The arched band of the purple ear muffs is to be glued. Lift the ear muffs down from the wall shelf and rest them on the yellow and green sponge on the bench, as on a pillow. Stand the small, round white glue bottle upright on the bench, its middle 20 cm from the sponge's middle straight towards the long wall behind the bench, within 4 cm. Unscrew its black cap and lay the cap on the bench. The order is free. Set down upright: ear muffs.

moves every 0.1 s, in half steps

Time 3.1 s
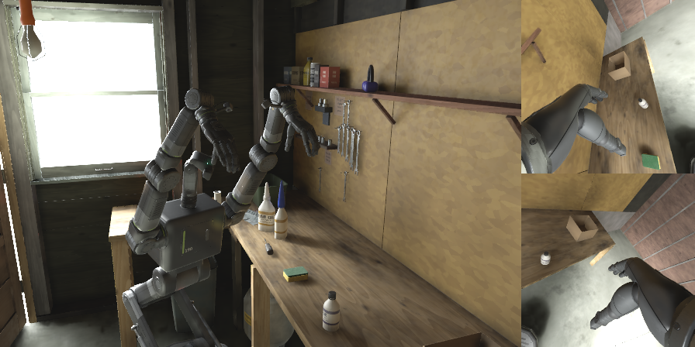C514 R472572561500600500567500426096t515488623i521606624m504606625r487607622l472604602e415588591 L536572615500600500433500574096t515512623i521394624m504394625r487393622l472396602e503589669

R497498501 L497498501
R497500501
Re485496481 L497500501e513500509
Re476492469 Le526498519
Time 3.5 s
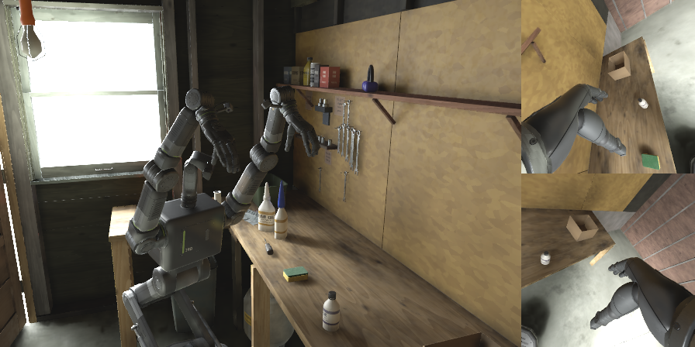C514 R472572561500600500567500426096t515488623i521606624m504606625r487607622l472604602e414588589 L536572615500600500433500574096t515512623i521394624m504394625r487393622l472396602e503589669

Re472488464 Le532496524
R498500499e471486461 L497500501e534494525
Re469484460 Le535492528
Re468480462 Le535490528
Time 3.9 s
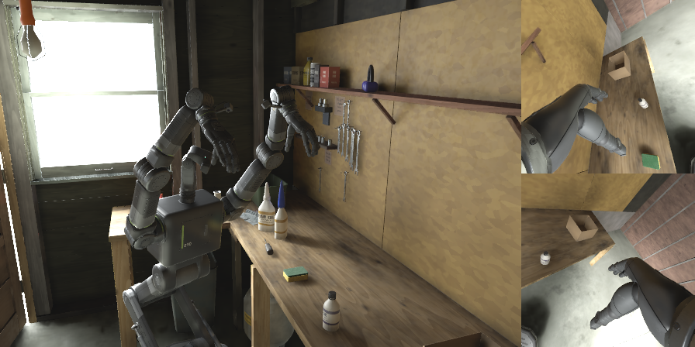C514 R472572561500600500567500426096t515488623i521606624m504606625r487607622l472604602e408585582 L536572615500600500433500574096t515512623i521394624m504394625r487393622l472396602e510588674

Re468478462 Le534488530
R497500501e469476465 Le532486529
Re471476466 Le529484530
Re472474469 Le528482529
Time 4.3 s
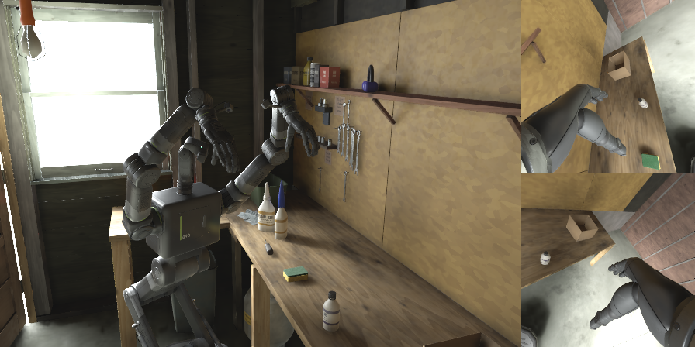C514 R472572561500600500567500426096t515488623i521606624m504606625r487607622l472604602e401580576 L536572615500600500433500574096t515512623i521394624m504394625r487393622l472396602e516585680

Re474474472 Le526480528
Re475474475 Le524480527
Re476474478 Le521480525
Re478474479 Le519480524
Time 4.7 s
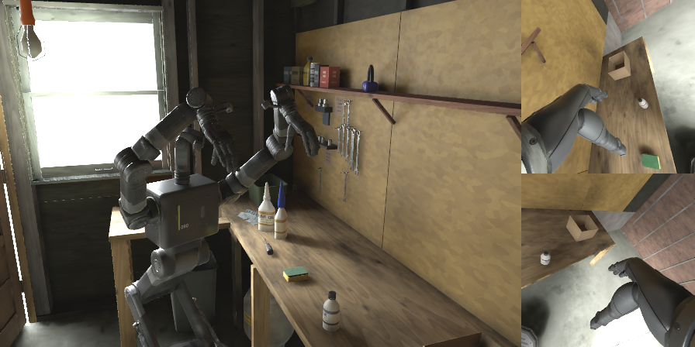C514 R472572561500600500567500426096t515488623i521606624m504606625r487607622l472604602e396575571 L536572615500600500433500574096t515512623i521394624m504394625r487393622l472396602e521581686

Re478474481 Le517480523
Re480474482 Le515480522
R496498503e482474483 Le515480522
R496496503e482474483 L496496503e515478519
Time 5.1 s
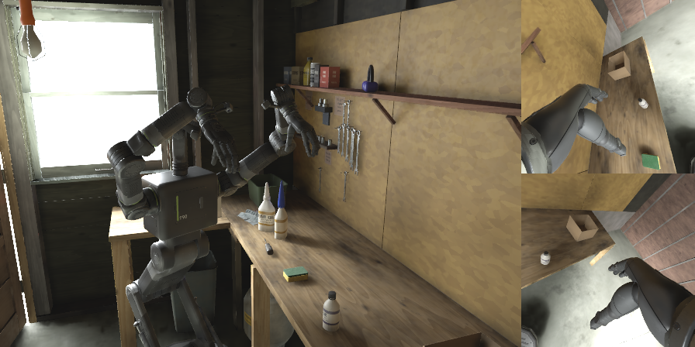C514 R472572561500600500567500426096t515488623i521606624m504606625r487607622l472604602e392569567 L536572615500600500433500574096t515512623i521394624m504394625r487393622l472396602e524577690

Re484474484 Le513478518
Re486478488 Le511482517
Re490482490 Le508484514
Re490486492 Le506488510
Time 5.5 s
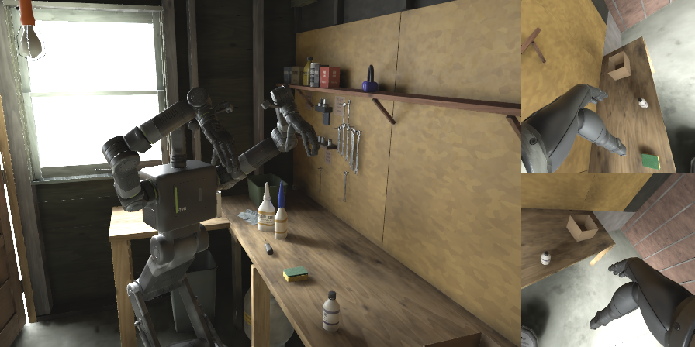C514 R472572561500600500567500426096t515488623i521606624m504606625r487607622l472604602e390565564 L536572615500600500433500574096t515512623i521394624m504394625r487393622l472396602e526573694

R497496501e494488494 L497496501e505490507
Re495490497 Le503492504
R497494501
hold
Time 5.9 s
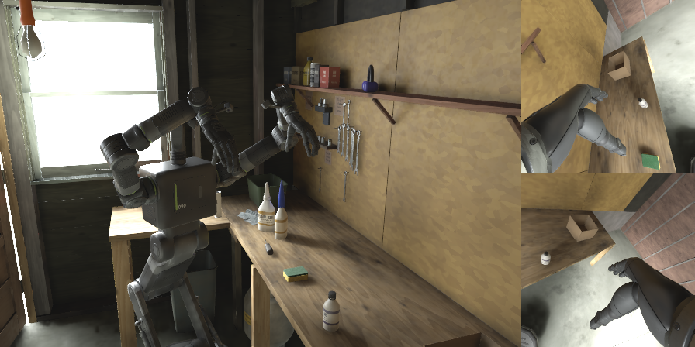C514 R472572561500600500567500426096t515488623i521606624m504606625r487607622l472604602e389563564 L536572615500600500433500574096t515512623i521394624m504394625r487393622l472396602e527572695

R495496502
hold
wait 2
L501510498491486513500
L506526497482470529500
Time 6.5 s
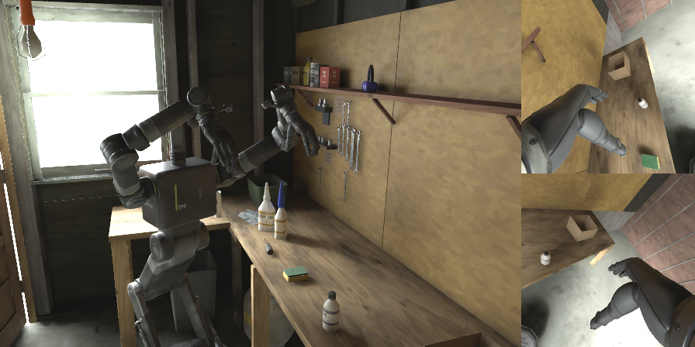C514 R472572561500600500567500426096t515488623i521606624m504606625r487607622l472604602e388563564 L536573615497600498431499572096t515512623i521394624m504394625r487393622l472396602e527572695

L515544494473454545500
L516552491469446553500
L516560488466442561500
L512560486469442565500
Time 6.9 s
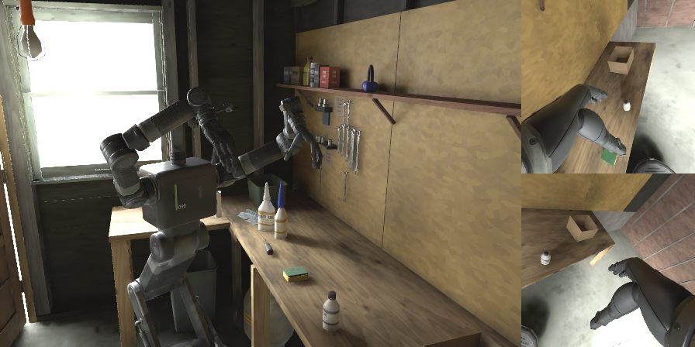C514 R472572561500600500567500426096t515488623i521606624m504606625r487607622l472604602e388563564 L538583612468591473413483546096t515512623i521394624m504394625r487393622l472396602e533582700

L510560485473442567500
L510560485474442568500
L509560484476442569500e514550537
L506560485478444570500e510548540
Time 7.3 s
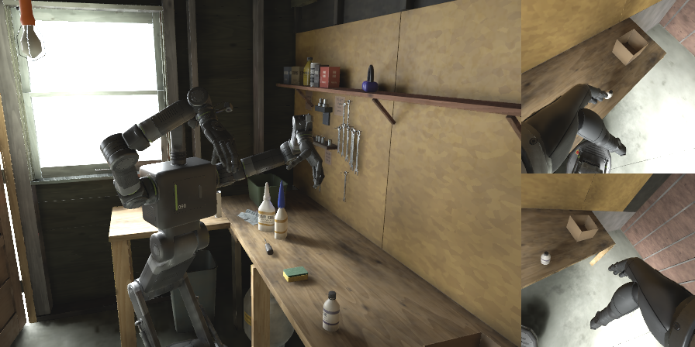C514 R472572561500600500567500426096t515488623i521606624m504606625r487607622l472604602e388563564 L540595607449562441417448517096t515512623i521394624m504394625r487393622l472396602e536593707

L503558486480446571500e507544538
L503560486480446574500
L503558486482448575500
L501558485484450575500
